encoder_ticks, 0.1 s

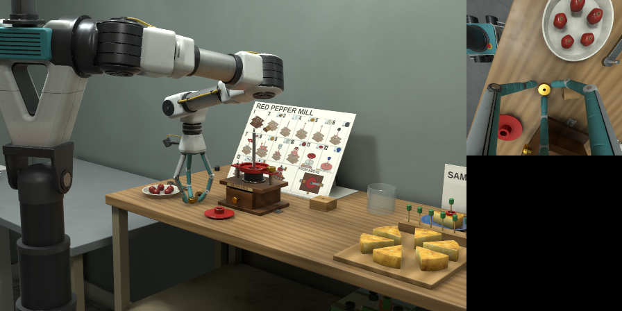R joints 76 46 -102 107 73 -73 95, 535 -193 17, 0 0 -100, 87 -49 0, 35, tips 0 -25 199, 20 12 198, -20 11 198. Torso joints 509. Base. Camera -1251 -803 566, 94 25 -21, 26 -96 1
2916,2567,893,3271,2884,1218,3126,35,0,-25,199,20,12,198,-20,11,198,509,0,0,2048

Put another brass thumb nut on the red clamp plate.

2914,2567,892,3270,2881,1221,3126,41,0,-28,200,24,14,199,-24,14,199,509,0,0,2048
